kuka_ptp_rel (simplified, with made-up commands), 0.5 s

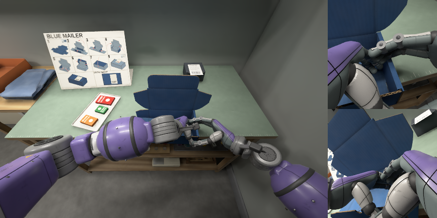R joints 10 47 -14 115 109 -22 3, 404 -115 90, 4 95 -31, 100 -3 4, 75, tips 15 1 125, 21 92 126, 6 92 125, -6 92 121. L joints 69 21 -77 109 22 -67 97, 420 -116 36, -14 -53 -84, -99 1 16, 83, tips 15 2 124, 20 -96 125, 3 -95 125, -13 -98 121. Torso joints 439. Base. Head 0 50. Camera 157 1 519, 64 0 -76, 0 -100 0

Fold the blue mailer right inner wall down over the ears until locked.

R: PTP_REL {A1 0.01, A2 -1.11, A3 0.26, A4 -1.19, A5 0.52, A6 -0.93, A7 -1.53}
R: GRIP(75.0)
R: SET_ring({ring_x -4.6, ring_y 0.0, ring_z 0.2})
L: PTP_REL {A1 0.05, A2 0.23, A3 0.09, A4 0.08, A5 0.18, A6 0.08, A7 -0.13}
L: GRIP(82.7)
L: SET_index({index_x 1.5, index_y 0.3, index_z -0.7})
L: SET_ring({ring_x 0.9, ring_y 1.1, ring_z 0.7})
